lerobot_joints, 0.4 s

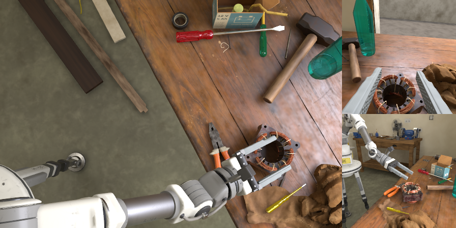R joints 64 55 -4 80 -39 -29 -149, 407 -695 913, 62 -69 -37, -74 -67 0, 63. Torso joints 225. Camera 311 -466 1693, 14 5 -99, 30 -96 0
{"j1.pos": 63.5, "j2.pos": 54.8, "j3.pos": -3.7, "j4.pos": 80.3, "j5.pos": -39.0, "j6.pos": -28.6, "j7.pos": -148.6, "grip.pos": 79, "t1.pos": 225.4}

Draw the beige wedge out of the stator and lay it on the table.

{"j1.pos": 62.6, "j2.pos": 58.7, "j3.pos": -4.7, "j4.pos": 77.2, "j5.pos": -37.2, "j6.pos": -29.4, "j7.pos": -149.3, "grip.pos": 10, "t1.pos": 225.4}
